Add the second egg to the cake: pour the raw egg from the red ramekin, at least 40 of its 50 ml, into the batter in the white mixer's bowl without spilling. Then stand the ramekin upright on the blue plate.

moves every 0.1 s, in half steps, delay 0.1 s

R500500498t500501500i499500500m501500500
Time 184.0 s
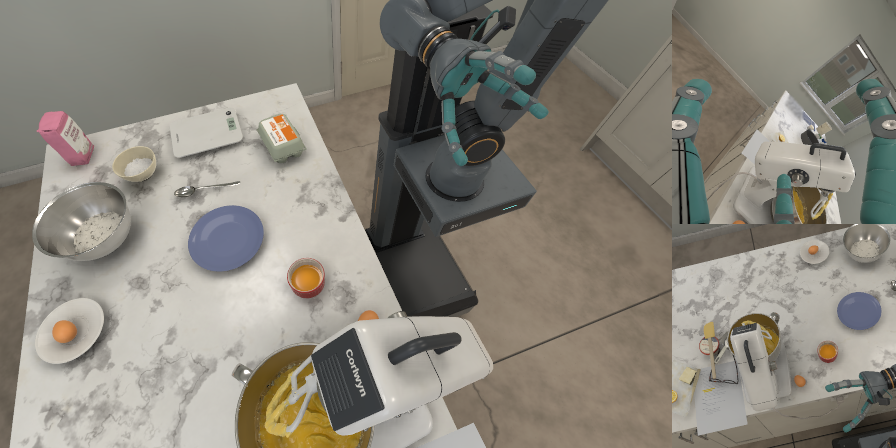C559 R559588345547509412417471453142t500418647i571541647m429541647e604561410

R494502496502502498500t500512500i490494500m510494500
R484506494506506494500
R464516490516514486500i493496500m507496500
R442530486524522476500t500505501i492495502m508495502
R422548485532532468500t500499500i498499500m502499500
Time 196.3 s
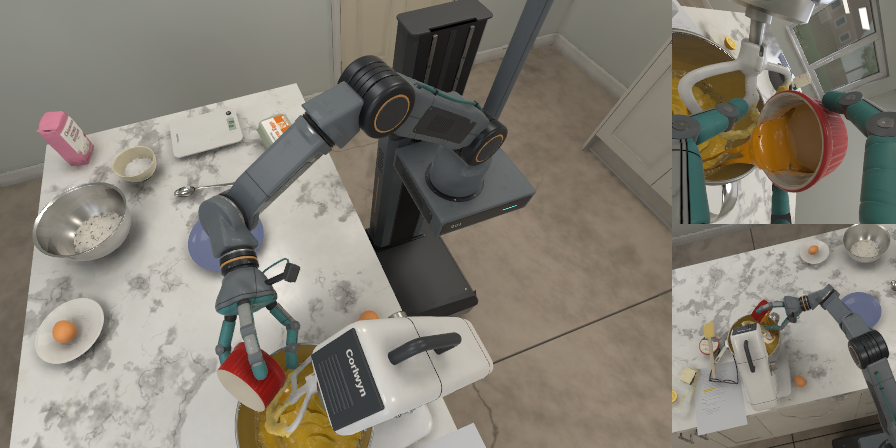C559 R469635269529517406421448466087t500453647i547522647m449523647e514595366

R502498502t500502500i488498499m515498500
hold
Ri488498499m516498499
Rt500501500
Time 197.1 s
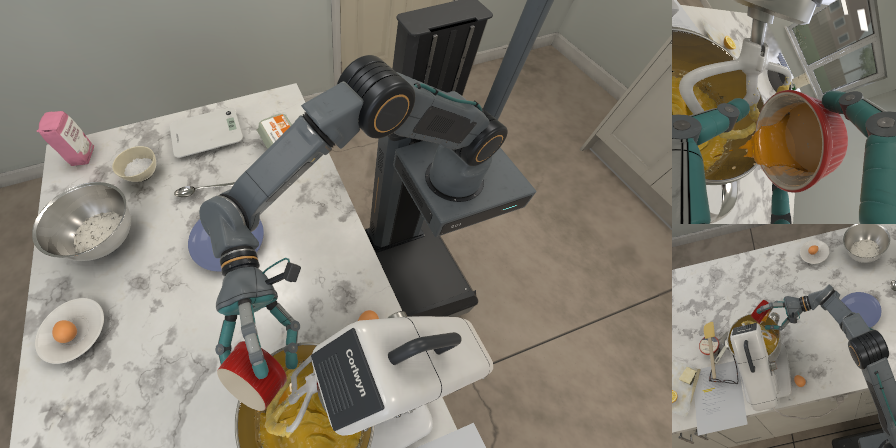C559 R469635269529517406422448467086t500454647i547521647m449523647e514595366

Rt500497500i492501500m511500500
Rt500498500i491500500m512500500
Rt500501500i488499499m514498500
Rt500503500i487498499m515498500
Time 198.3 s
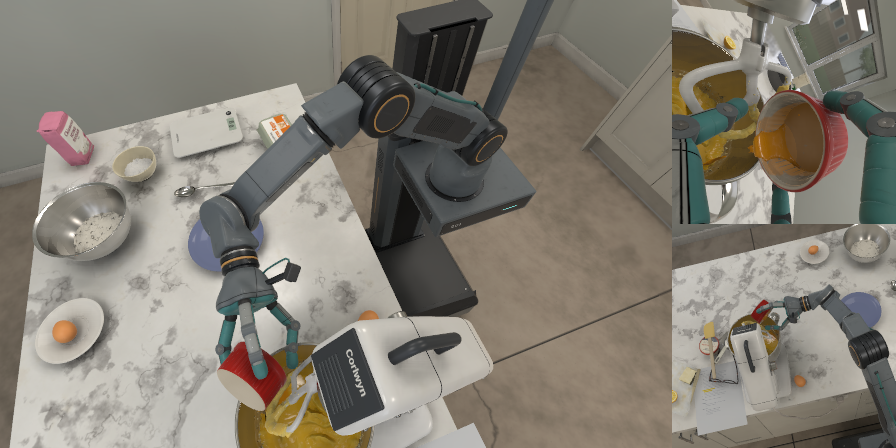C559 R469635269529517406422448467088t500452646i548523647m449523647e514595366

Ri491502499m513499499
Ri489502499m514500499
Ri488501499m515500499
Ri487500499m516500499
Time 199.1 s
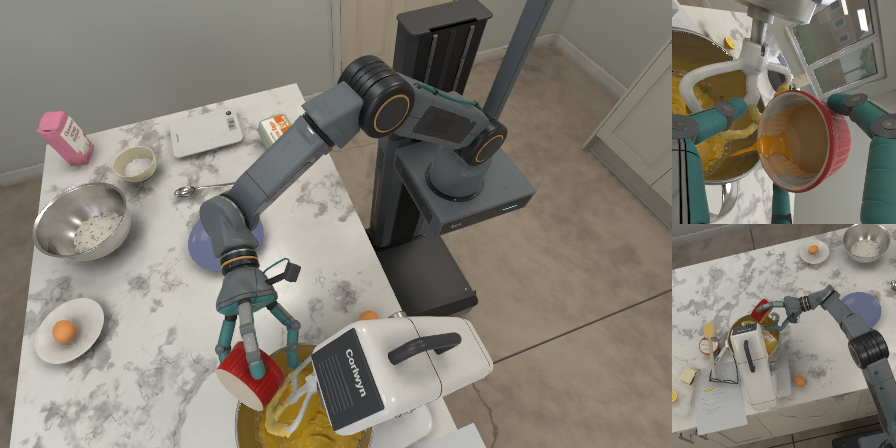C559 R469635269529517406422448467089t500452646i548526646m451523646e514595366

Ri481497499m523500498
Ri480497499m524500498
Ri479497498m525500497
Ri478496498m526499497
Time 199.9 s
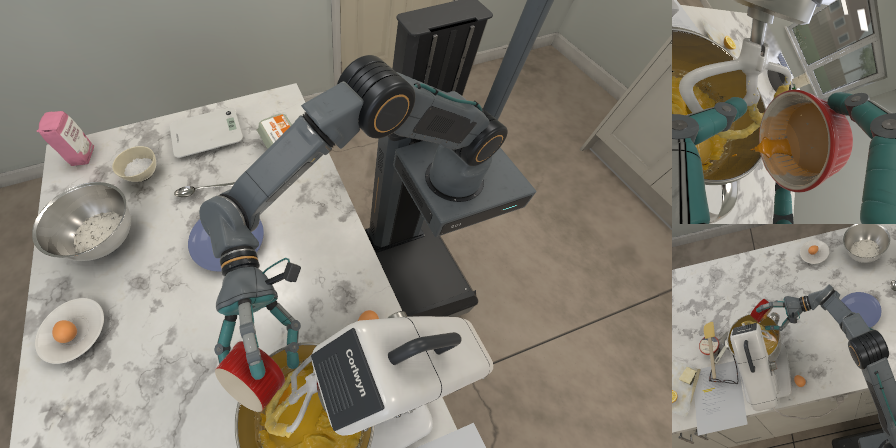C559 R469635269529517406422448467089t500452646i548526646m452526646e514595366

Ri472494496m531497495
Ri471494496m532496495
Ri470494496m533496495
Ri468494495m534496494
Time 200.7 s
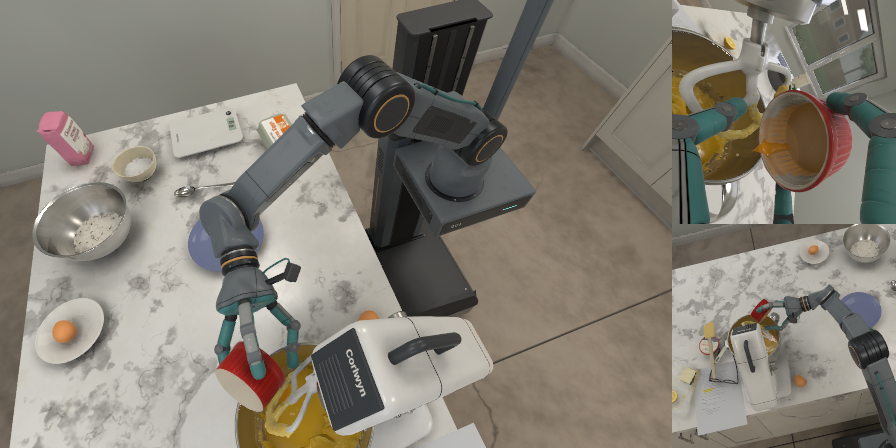C559 R469635269529517406422448467089t500452646i548525647m452526646e514595366

Ri464494493m539494492
Ri463493493m540493492
Ri462493492m540493491
Ri461493492m541493491
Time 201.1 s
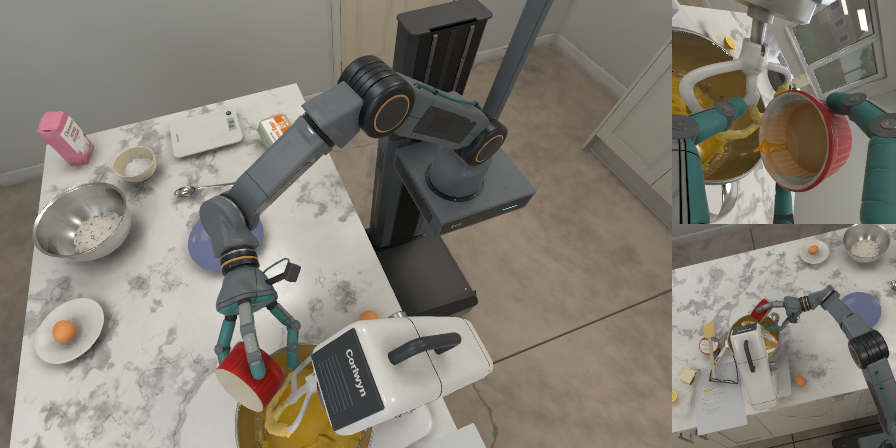C559 R469635269529517406422448467088t500452646i548525647m452526646e514595366

Ri460493491m542493490
Ri459493491m543492490
Ri458493490m544492489
Ri457493490
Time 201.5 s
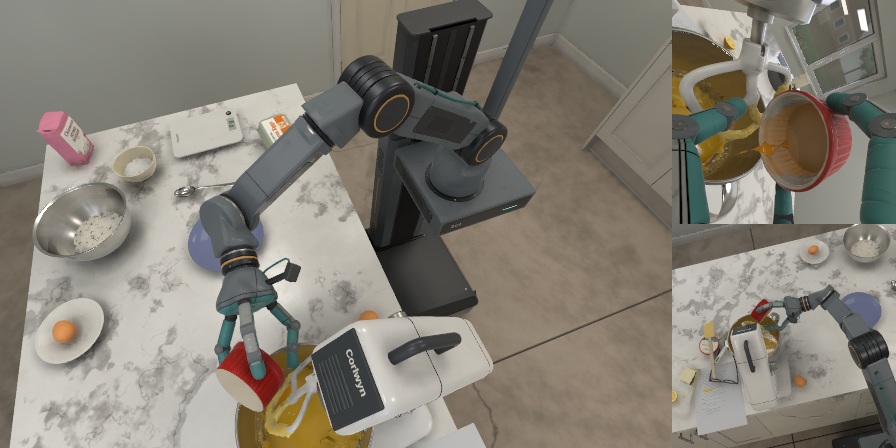C559 R469635269529517406422448467088t500452646i548525647m452526646e514595366

Ri457492489m545491488
Ri456492488m546491488
Ri455492488m547491487
Ri454492488
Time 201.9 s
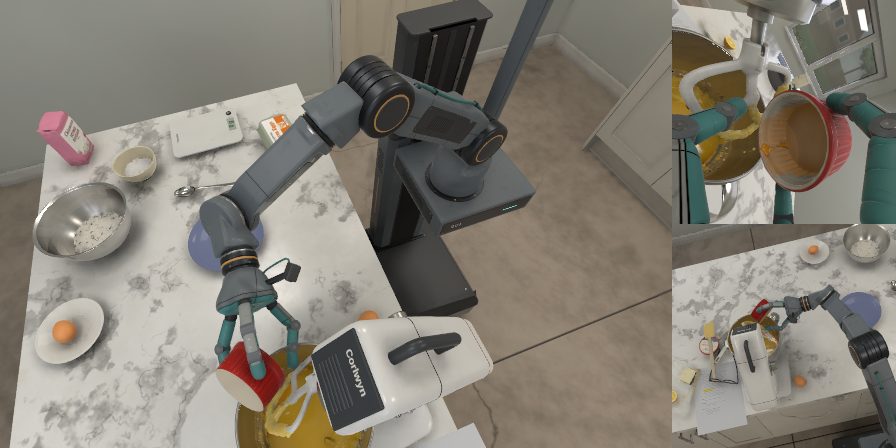C559 R469635269529517406422448467088t500452646i548525647m452526646e514595366

hold
Ri453492487
hold
Ri453493487m548492487
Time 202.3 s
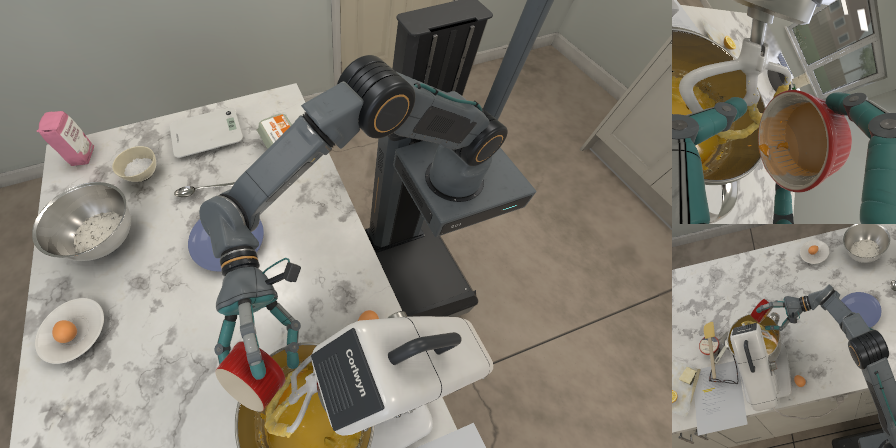C559 R469635269529517406422448467088t500452646i547525647m452526646e514595366

hold
Ri452493487
hold
Ri452494487
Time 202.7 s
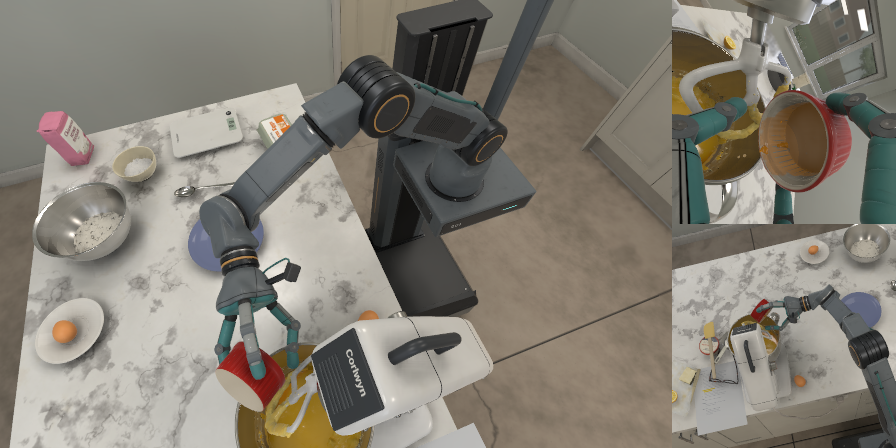C559 R469635269529517406422448467088t500452646i547525647m452526646e514595366

Rm548493487
hold
Ri452494487
hold
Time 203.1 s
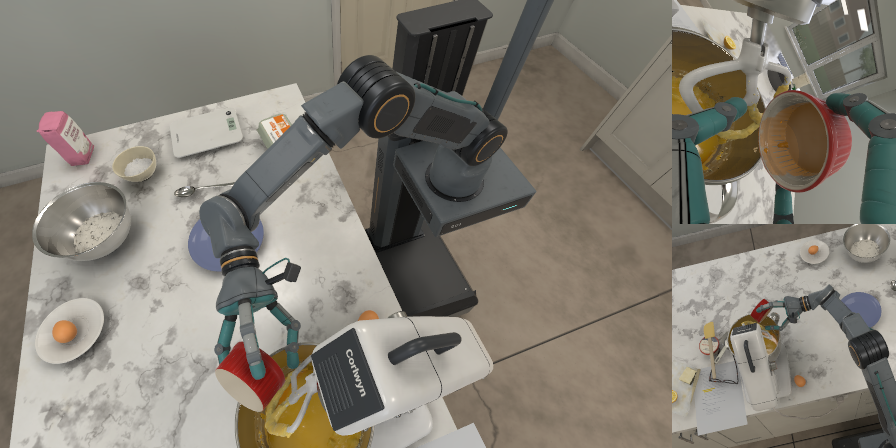C559 R469635269529517406422448467088t500452646i547525647m452526646e514595366

Ri451495487m549493487
hold
Ri451495486
hold
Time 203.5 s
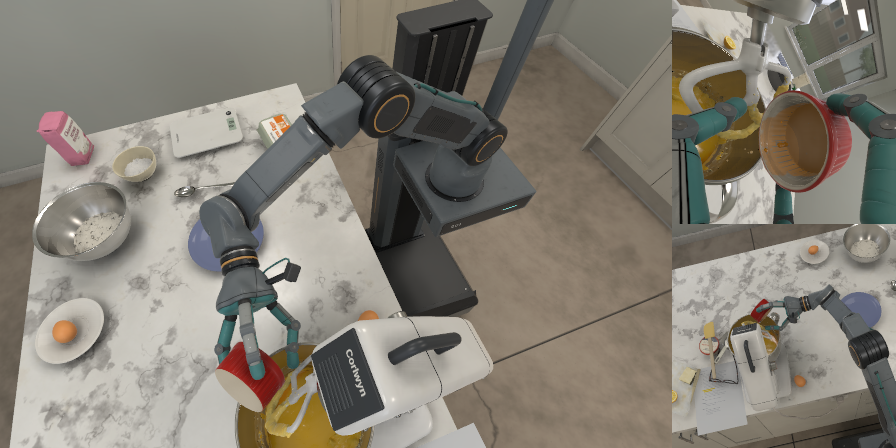C559 R469635269529517406422448467089t500452646i547527647m452526647e514595366

Rm549494486
hold
Rm550494486
hold
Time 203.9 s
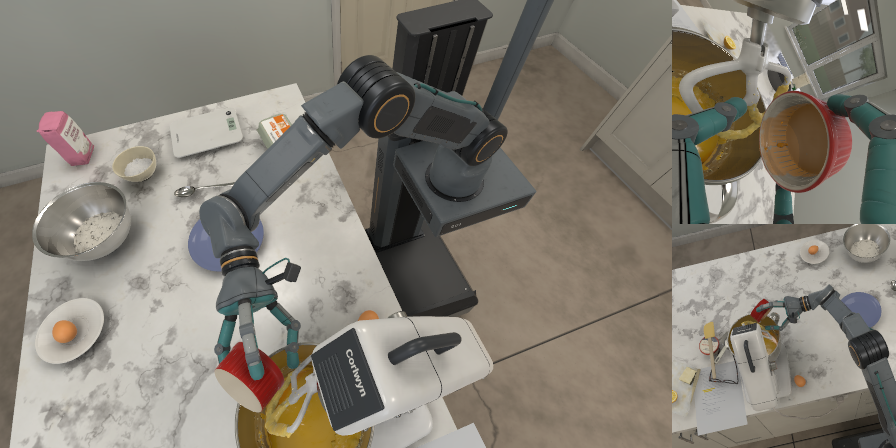C559 R469635269529517406422448467089t500452646i547527647m452527647e514595366

hold
hold
hold
R502496498506500496500
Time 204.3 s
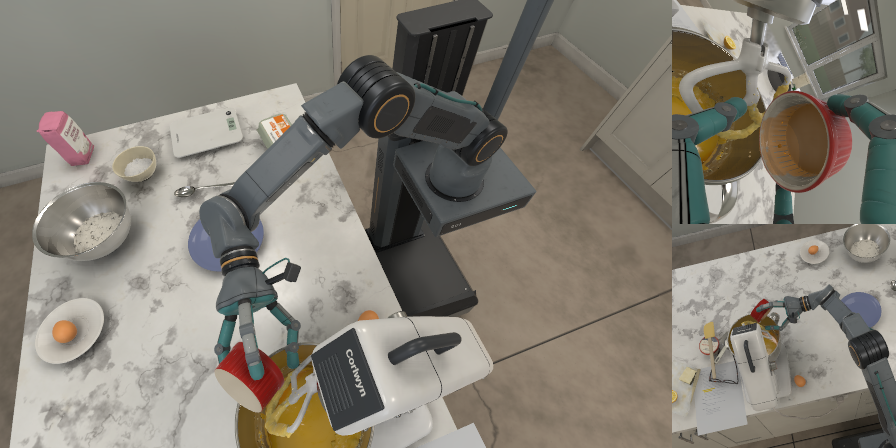C559 R469635269529517406422448467089t500452646i547527647m452527647e514595366

R500496496512500492500m550495486
R496494490524502484500
R494492488536504474500
R492490486544512466500
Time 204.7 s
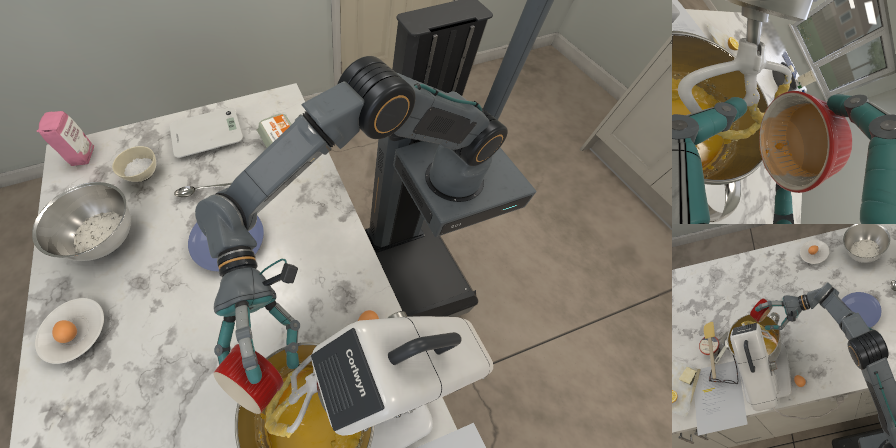C559 R469635269530522407419454463089t500452646i547527647m452527647e514596366

R492492486548520462500
R492494488548530460500
R492494492548538456500m551495486
R490496496544542452500
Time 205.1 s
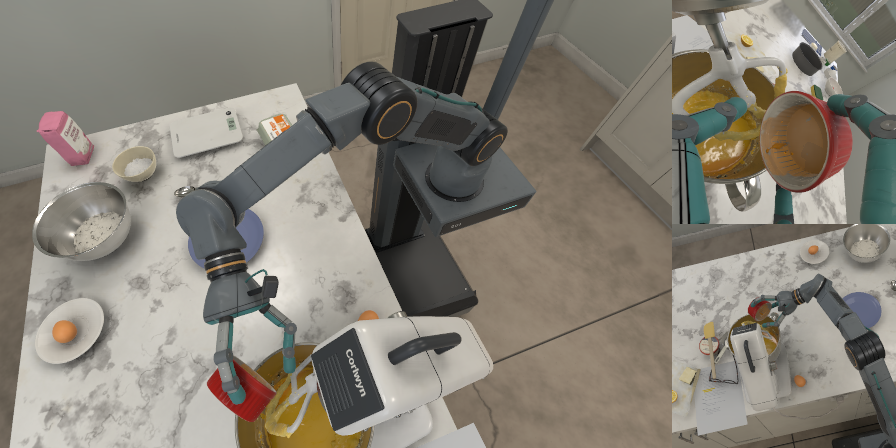C559 R467635266528541413408485463089t500452646i547527647m452527647e515596364

R490498498542544450500
R488502502538546448500
R488504504536546446500
R490506508530546442500
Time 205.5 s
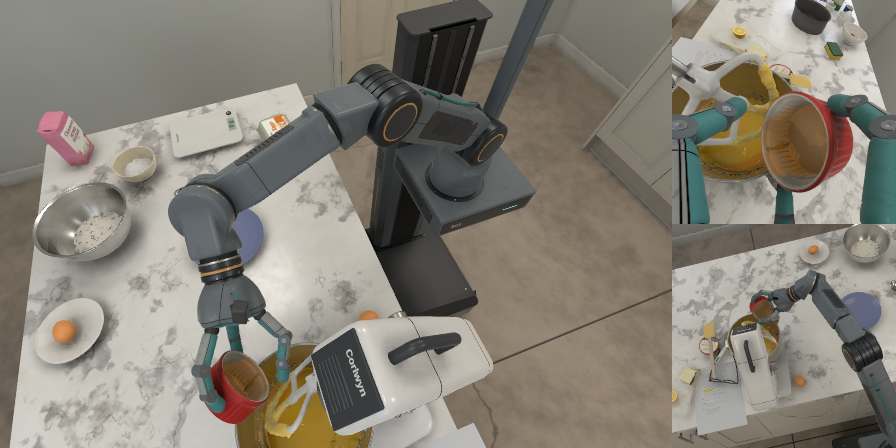C559 R465636266521556420403521489090t500452646i547527647m452529647e516596362

R490508510526546440500i452493486m550493486
R490510516522546438500m550492486
R490508522518546438500
R490508530512548438500
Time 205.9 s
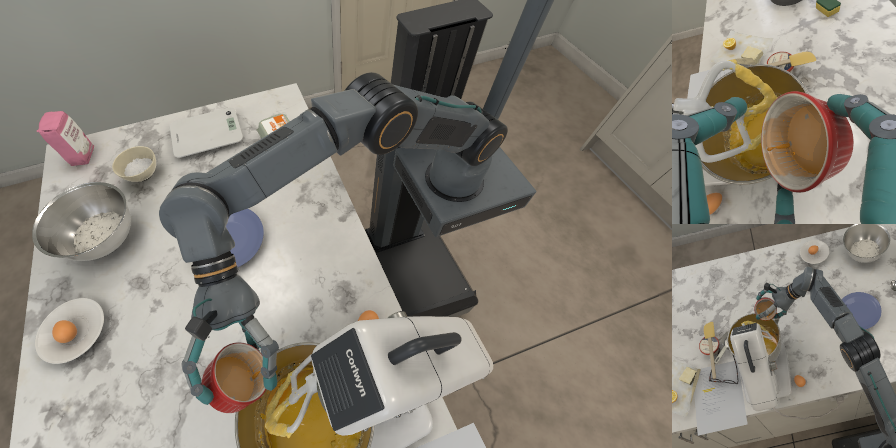C559 R463638268521562424419554522090t500452646i547527647m452529647e514599361

R490506536508548438500
R488504546502550440500
R486504556500548444500m550491486
R476504570496546450500m549491486
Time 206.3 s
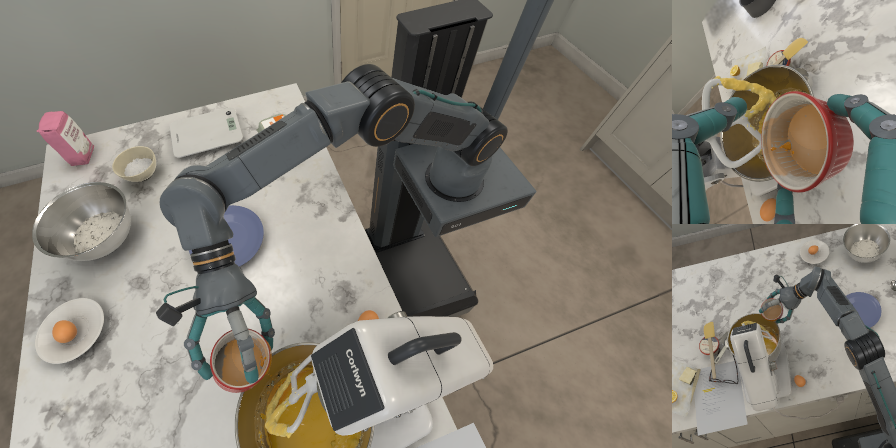C559 R460639273521558421455577545090t500452646i547527647m452529647e514596365

R467504582494544460500
R451506596494542474500
R441512608498540484500
R435518618500542492500m549490486
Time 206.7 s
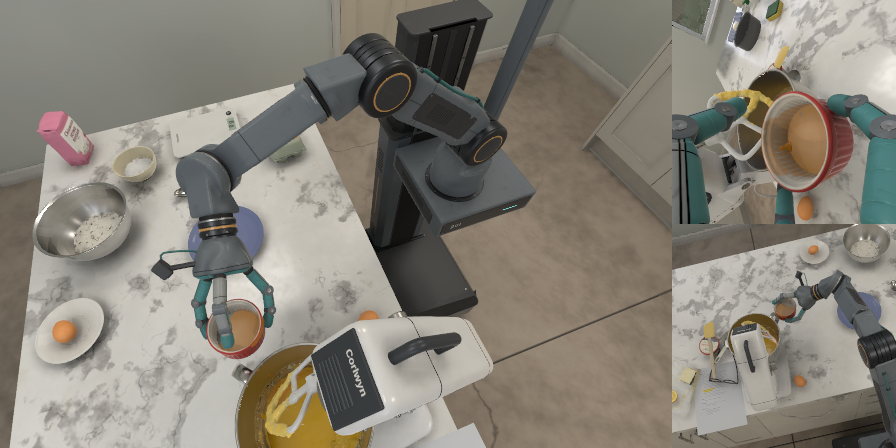C559 R454641287512551415490586550090t500452646i547527647m452529647e515589375

R435526622500546498500
R439534624500552500500
R445540626500556500500
R451548626502560500500
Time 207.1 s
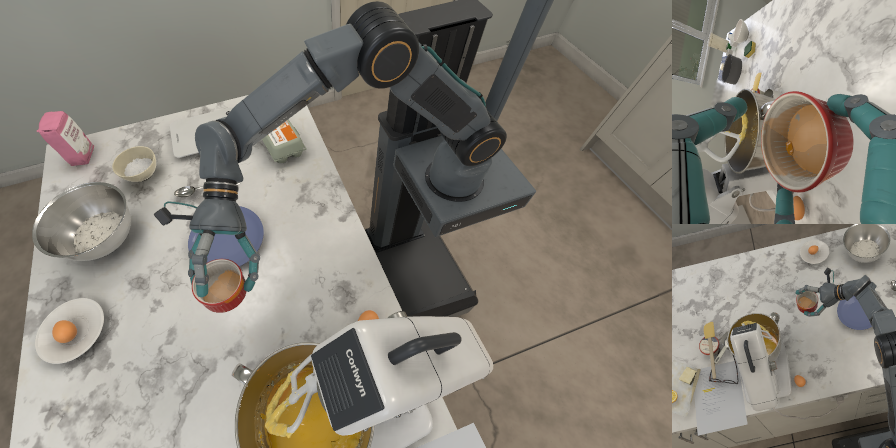C559 R441645309490549414508587549090t500452646i547527647m452529647e517584386

R455554626502562502500
R459562622502562500500i452493487m548489487
R461568618502560500500
R465578614502554500500
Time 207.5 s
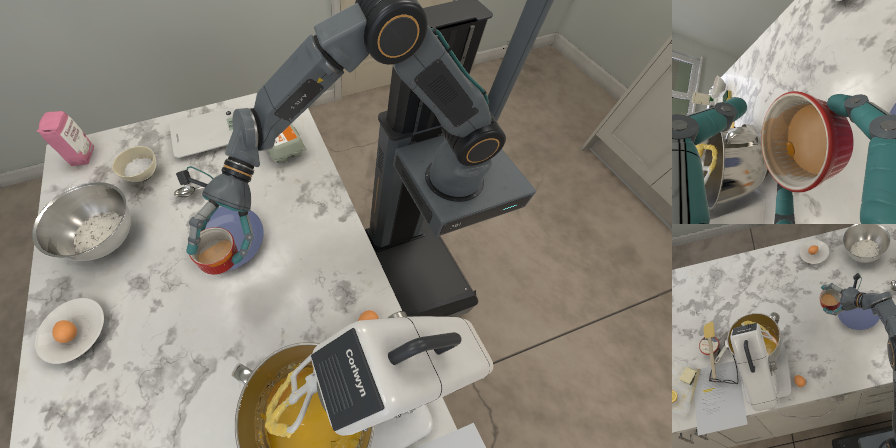C559 R431655332459549423525587543090t500452646i547527647m452529647e520579394

R469588606502550500500
R473594590502540500500
R479596574502530500500
R484586552502518502500m548489487
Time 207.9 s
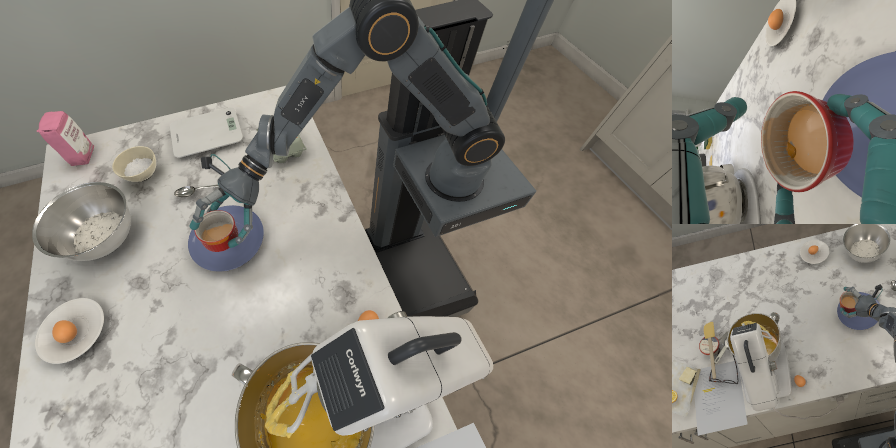C559 R425670352438550440537587533090t500452646i547527647m452529647e517581397

R490572536502510502500
R494550522m548488487
R498532512500502500500i452492487
R500516504
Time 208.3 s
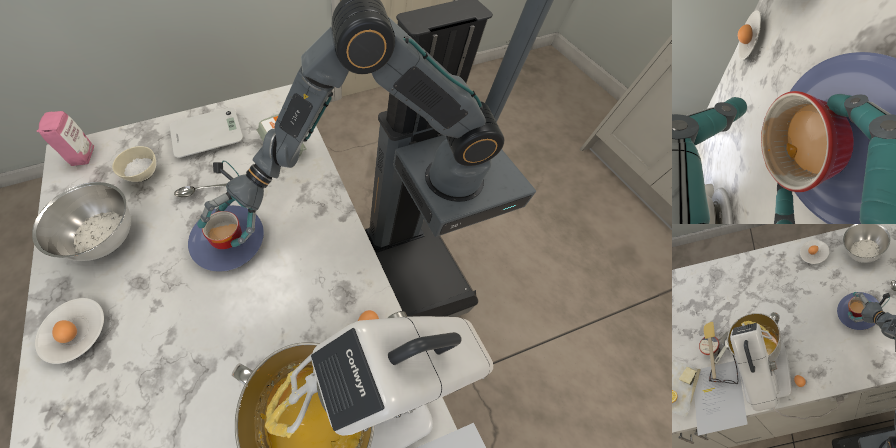C559 R422684360433550446539587531090t500452646i547527647m452529647e509588399

hold
Rm547488487
hold
hold
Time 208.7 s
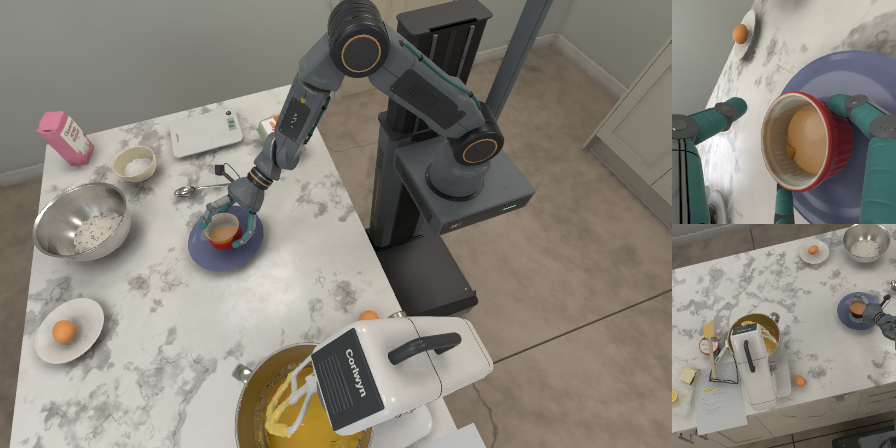C559 R422686361433550446540587530090t500452646i547527647m452528647e508590399

hold
hold
hold
hold
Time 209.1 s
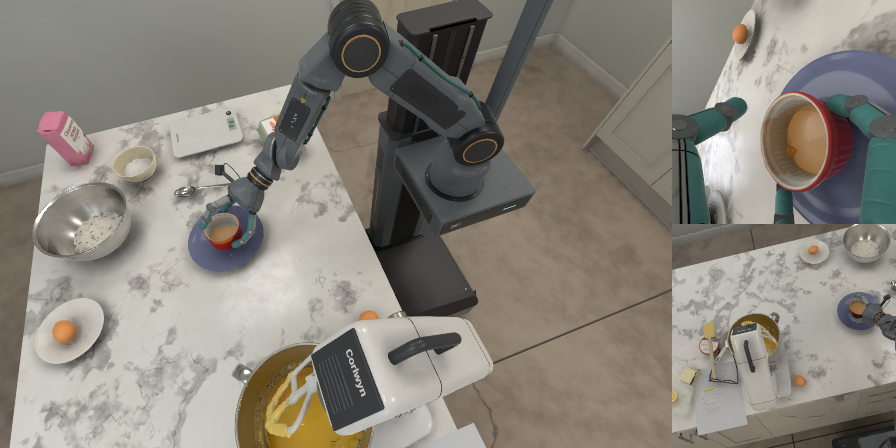C559 R422686360433550446540587530089t500452646i547527647m452528647e508590399

hold
hold
hold
hold
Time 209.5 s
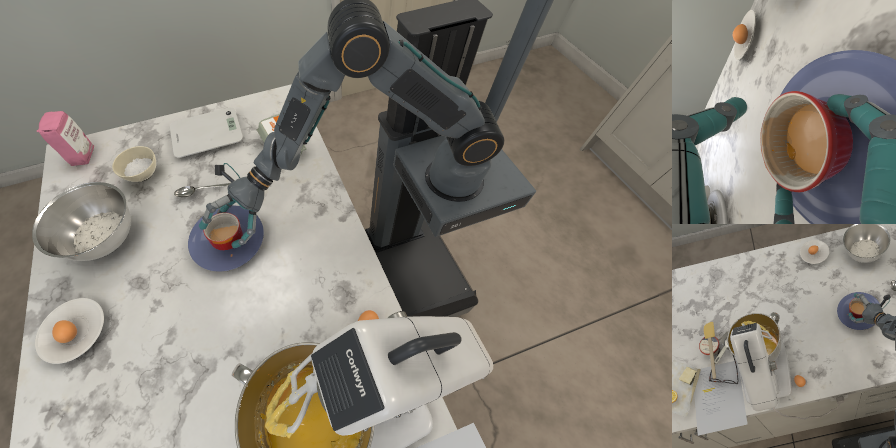C559 R422686360433550446540587530089t500452646i547527647m452528647e508590399

hold
hold
hold
hold
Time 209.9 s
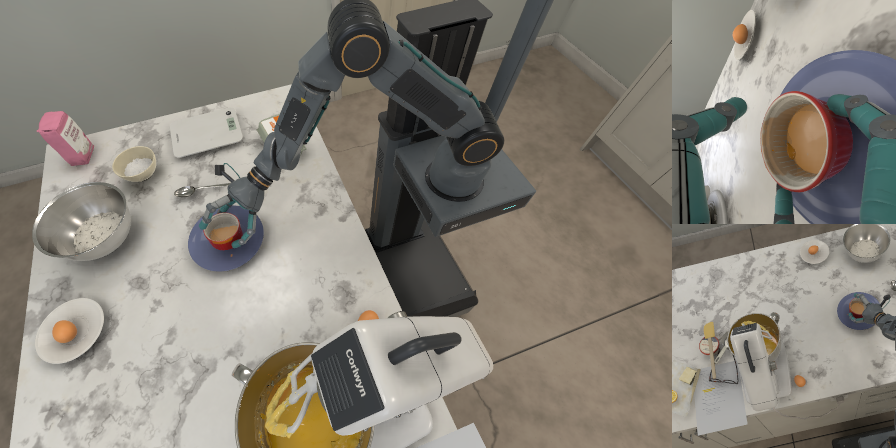C559 R422686360433550446540587530089t500452646i547527647m452528647e508590399

hold
hold
hold
Ri453491487
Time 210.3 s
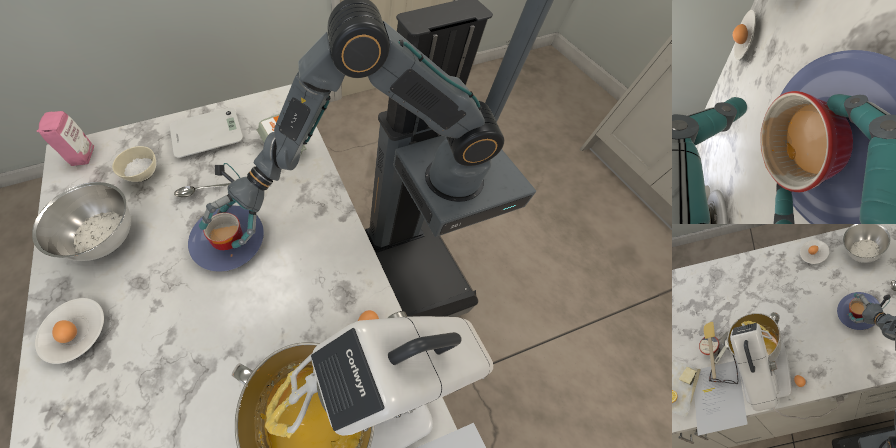C559 R422686360433550446540587530089t500452646i547527647m452528647e508590399

hold
hold
hold
hold
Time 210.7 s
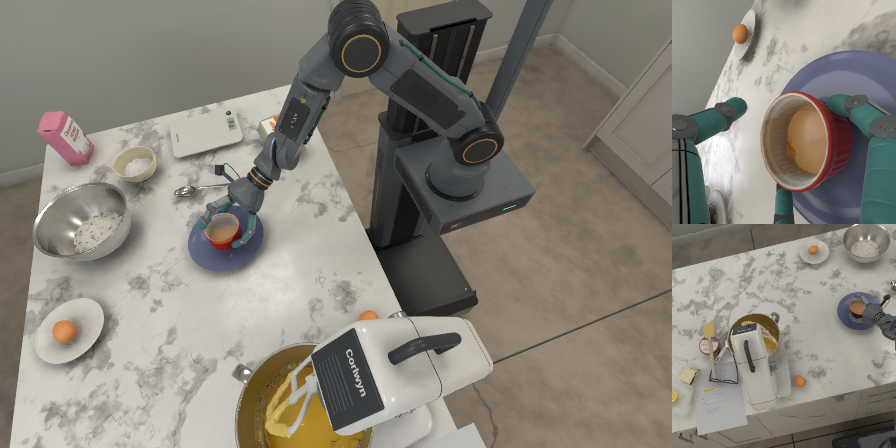C559 R422686360433550446540587530089t500452646i547527647m452528647e508590399

hold
hold
hold
hold
